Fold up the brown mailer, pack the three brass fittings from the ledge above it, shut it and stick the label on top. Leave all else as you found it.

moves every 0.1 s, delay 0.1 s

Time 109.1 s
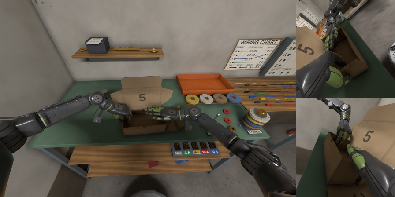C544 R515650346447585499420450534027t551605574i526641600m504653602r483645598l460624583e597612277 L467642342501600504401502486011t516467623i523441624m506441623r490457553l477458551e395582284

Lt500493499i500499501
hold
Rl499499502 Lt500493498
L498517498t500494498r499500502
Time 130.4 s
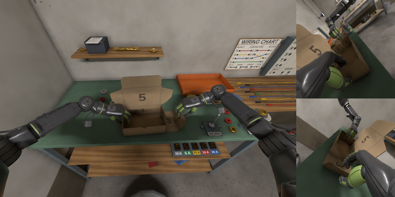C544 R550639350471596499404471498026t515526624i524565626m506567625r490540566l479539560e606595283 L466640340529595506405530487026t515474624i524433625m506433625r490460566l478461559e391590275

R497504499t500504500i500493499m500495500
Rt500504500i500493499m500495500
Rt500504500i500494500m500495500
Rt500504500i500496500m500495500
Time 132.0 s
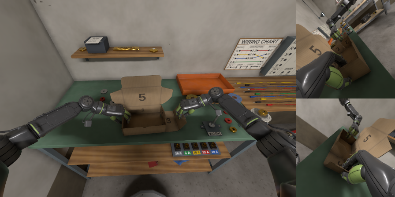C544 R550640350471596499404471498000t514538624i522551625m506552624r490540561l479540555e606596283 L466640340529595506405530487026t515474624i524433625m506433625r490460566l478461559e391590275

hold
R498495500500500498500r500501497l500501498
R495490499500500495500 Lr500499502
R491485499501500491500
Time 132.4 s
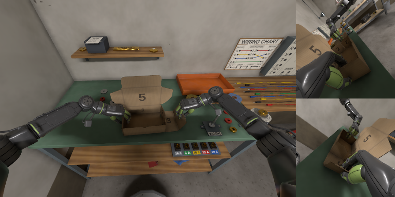C544 R549639350474597499403474498000t515538624i524550625m506552624r490541558l479540553e606595283 L466640340529595506405530487026t515474624i524433625m506433625r490460566l478461559e391590275

R488481498501500488500m500493497r499501499l500501498
R482477498500500486500 Lr500500502
R477475498500500484500
R472476497500500482500r500501499 L500505498r500500503
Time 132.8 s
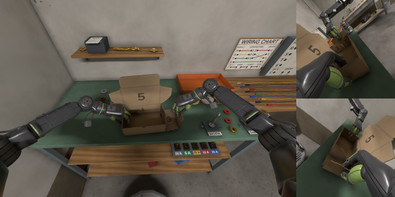C544 R544632349491600500400491499000t515538624i524550625m507552625r490542557l478541551e606590286 L466640340529595506405530487026t515474624i524433625m506433625r490460565l478461559e391590275

R469479497500500482500
R466483496500500482500
R463486496500499482500 Lr500500505
R462491495500499483500e463484526
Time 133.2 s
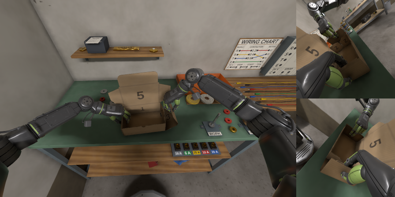C544 R530623348522597500403522499000t515538624i524550625m507552625r490542556l478541551e594582299 L466640340529595506405530487026t515474624i524433625m506433625r490460565l478461559e391590275

R463495496500500484500
R467499496500500486500 Lr499500503
R473502496500500488500
R483502498500500492500
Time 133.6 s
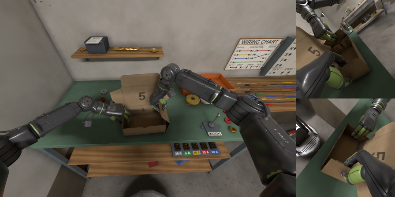C544 R519622347541591501409541499000t515538624i524550625m507552625r490542556l478541551e582578305 L467640340529595506405530487026t515474624i524433625m506433625r490459567l478461560e392590275

R493500499 Lr500501502
R499499499t504519493m499492496r500501500 Lr500501501
hold
R501500499t503517493i496489495m499493496 Lr501501501
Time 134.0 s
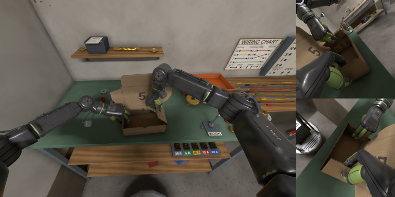C544 R515622346546589501411546499000t515539624i524550625m507552625r490543556l478541551e576576307 L467640340529595506405530487026t515474624i524433625m506433625r489460567l478461560e391590275

R506500500500500504500t501508497i498495498m499497498
R515499500500500508500t500499500i500501500m500501500r500499500 Lr501501501
R525498501499500512500t500497500i501502500m500502500
R532498502499500515500t500496500i501506501m500504500 Lr500501500
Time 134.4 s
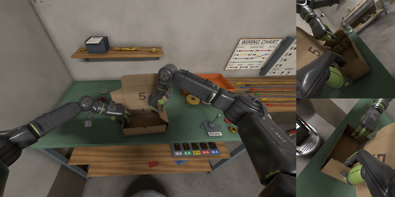C544 R520622347539592501408539499001t515537624i524552626m507554625r490543556l478541551e581578306 L467640340529595506405530487026t515474624i524433625m506433625r490460567l478461560e392590275

R534497503500500517500t500487500i501515499m500514499r500499502l500499502
R531495502500500516500t500482500i500519499m500518500r500499504l501498505
R523486501499500513500t500486500i499514499m500514500l500499504
R514475501499500509500t500496500i499508500r500499506
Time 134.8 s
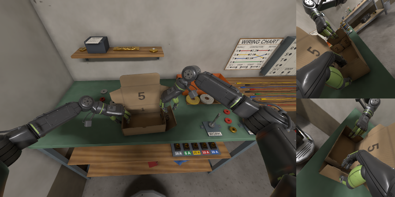C544 R532621348516599500401516499031t515523624i525568625m507569625r490541559l479540554e596582297 L466641340529596506405530487026t515474624i524433625m506433625r490460566l478461560e391590275

R517478501500499510500l500500502e515494492
R526490500500498513500r500499505
R534500500499498515500r500500502
R535503501499498516500r500500502l500500502
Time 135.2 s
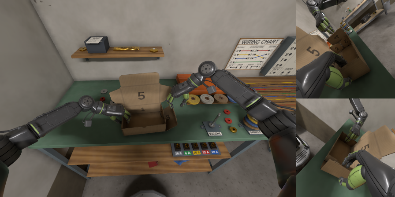C544 R541614348499600500400499496036t515521624i524572625m507572625r490540565l478540557e604581292 L467640340529595506405530487026t515474624i524433625m506433625r490460565l478461560e392590275

R529512500499498516500
R522522499499498516500
R512533499499499514500l501500501 Lr499500502
R503541499499500512500
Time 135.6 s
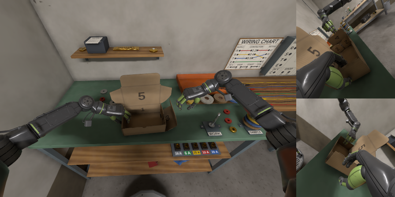C544 R551621349475597498403475494036t515522624i524572625m507572625r490540566l478540558e609587285 L466640340529596505405530487026t515474624i524433625m506433625r490460565l478461560e391590275

R497538499500500509500
R497527499500500506500l500499501
R498513499500500503500
Lr501501502
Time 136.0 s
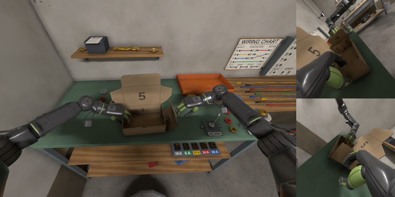C544 R551635349463593497407463494036t515522624i524572625m507572625r490540566l479539559e606595283 L466640340529596505405530487026t515474624i524433625m506433625r489460566l478461560e391590275

hold
hold
Lr500501501
hold
hold
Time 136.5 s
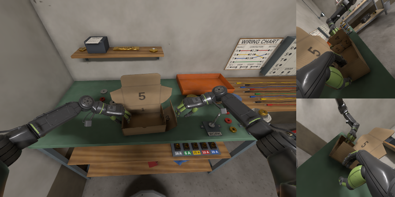C544 R551636349463593497407463494036t515522624i524572625m507572625r490540566l479539560e606596282 L466640340529596506405530487026t515474624i524433625m506433625r490460566l478461560e391590275

hold
R490501499500499503500e496501502
R481503498500499506500
R478499498499500509500
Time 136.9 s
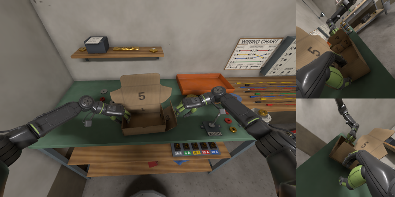C544 R548636349460592497409460493036t515522624i524572625m507572625r490540566l479539560e605596283 L466640340529596506405530487026t515474624i524433625m506433625r490460566l478461560e391590275

R480493498499500511500
R480491498499500511500m500500501 Lr500500501
R479493497499500511500
R478495497499501511500
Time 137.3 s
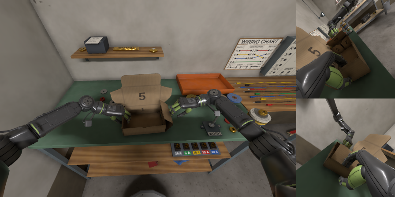C544 R538633348444583495417444494035t515522624i524571625m507572625r490540566l479539560e601601283 L466640340529596505405530487026t515474624i524433625m506433625r490460566l478461560e391590275

R477496497500501510500i500502501
R477498497500500507500
R478499498500500505500 Lr500501501
R480502498500500504500i500499500m500502500
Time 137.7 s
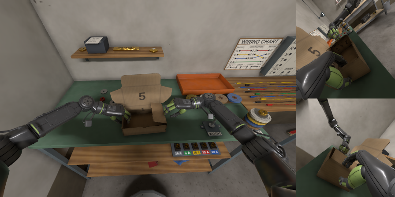C544 R530632347436576495424436494035t515522624i524573626m506570625r490540566l479539560e598605283 L466640340529596505405530487026t515474624i524433625m506433625r490460566l478461560e391590275

R482504497e492504503
R485505498e494502503
R487503498500500500500e495502502
R492502498
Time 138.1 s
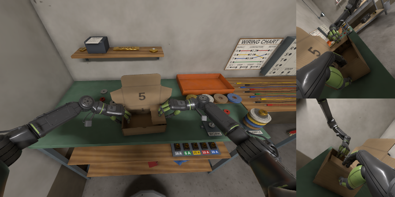C544 R523634346433574495426433494036t515522624i524572626m506573625r490540566l479539560e595607283 L467640340529596505405530487026t515474624i524433625m506433625r490460566l478461560e391590275

hold
hold
R497502499500500497500t501507499i499495499m500497499r500500499l500500499 Lr500501502
R497504499500500494500r500500498l500501498
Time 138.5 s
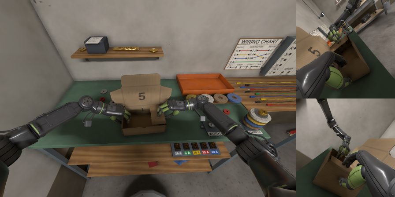C544 R522634346434575495425434495037t515521624i524572626m506573625r490540566l479539560e594607283 L466641340529596505405530487026t515474624i524433625m506433625r490460565l478461559e391590275

R497505499501500493500m500497499r500500497
R496505499501500494500l500501498 Lr500500502
R497506498500500494500t500503500
R498507498500500495500r500501499
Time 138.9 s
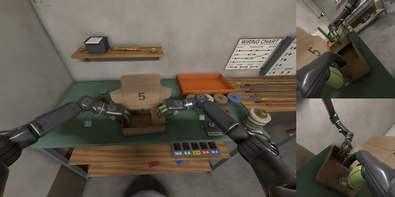C544 R522636347441581496419441494030t515524623i523569625m507570624r490540563l478540557e595606284 L466641340529596506405530487026t515474624i524433625m506433625r490460565l478461560e391590275

R499508499500499496500
R500507499500499497500 Lr500500503
R501507499500500497500t500503500i500497500m500498500
R501508499500500497500
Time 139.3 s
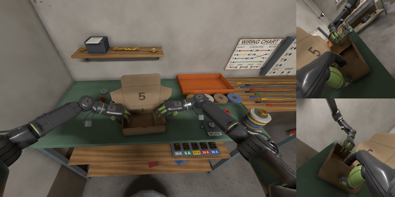C544 R522638346446584496416446494029t515525623i523569625m506570624r490541563l478540557e595605285 L466640340529595506405530487026t515474624i524433625m506433625r490460566l478461560e391590275

R502509499500500497500t500503500i500496500m500497500
R502511499501500495500t500504500i500495499m500496500r500500499l501500499
R501514499500500492500t500505500
R500516498499500490500t500506499i500495499m500496499
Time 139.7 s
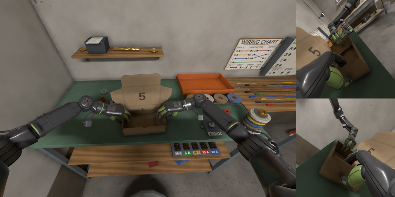C544 R523640347450586498414450493024t515528623i524566625m507567624r490542562l479540556e595605285 L466640341529595506405530487026t515474624i524433625m506433625r490460567l478461560e392590275

R500517498499500487500t501508498i499495499m500496499r500499500l500500499 Lr500501501
R499518498498500485500t501509498i499494499m499495499r500499500
R499519498498500485500t501509498i499494499
R499519497497500486500t500510498i499493499m499495499r500499501l500500499
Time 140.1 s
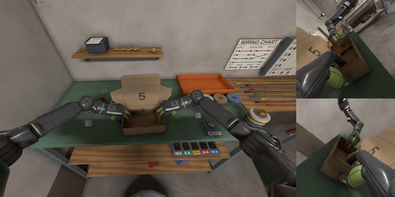C544 R523640348467594501406467492018t516531623i523564625m506564624r490542558l479540555e597600288 L466641341529595506405530487026t515474624i524433625m506433625r490460566l478461560e392590276

R499519497497500486500t500511497i499493499m500494499e496493508 Lr501500501
R498519497497500486500t500513496i499492498m500494498e495492509
R499519497497500486500t500514496i499492498m500494499r500500503
R499519497496500487500t500515495i499493498m500494498l501501499 Lr500501501
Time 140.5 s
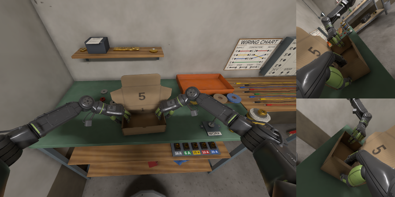C544 R522641348482598503402482493012t516533623i523559624m506560623r490542555l478540554e597597291 L466641341529595505405530487026t515474624i524433625m506433625r491460566l479461560e392590276

R499518497t501516495i499493498r500500503
R499517497496499496500t501517494i500494498m500496498
Rt501518494m500497499 Lr499500501
Rt501519493i500496498m500497499r499499502l500500499 Lr499500501
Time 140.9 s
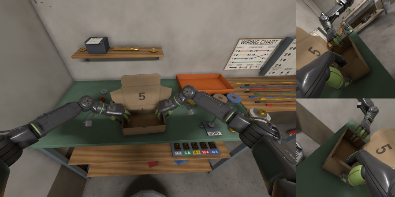C544 R522642348491600503401491492005t516534623i523554623m506555622r490543556l479541553e595594293 L466641341529595505405530487026t515474624i524433625m506433625r491460566l479461560e392590276

R500516497t501520493i499495498m500497499
R500517497t501518494i499496499m500498499r500500501l500501498
R500519497t501515495i499498499m500499500
R500521497t501513496i500499500m500500501r500500501
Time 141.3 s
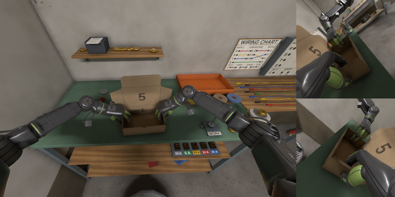C544 R522642348491600503401491492005t516534623i523554623m506555622r490544555l478541552e595594293 L466641341529595505405530487026t515474624i524433625m506433625r490460566l478461560e392590276

R500522497t500512497
R500522497t500512497m500501500
R501522497t500512497i499500500r500500501
Ri500501500
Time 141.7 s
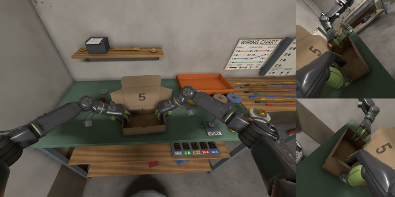C544 R522642348491600503401491492008t516532624i523553623m506555622r490543554l478542551e595595293 L466641341529595505405530487026t515474624i524433625m506433625r490460566l478461560e392590276

Rt501512496
Rm500501500
R502521496
Rt500512497m500501501
hold
Lr501501502
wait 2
R502517496t500510497i500503500m500502500r500499502l500499501
R502514496t500503499i501508501m500506501r500498506l501499504 Lr500500501
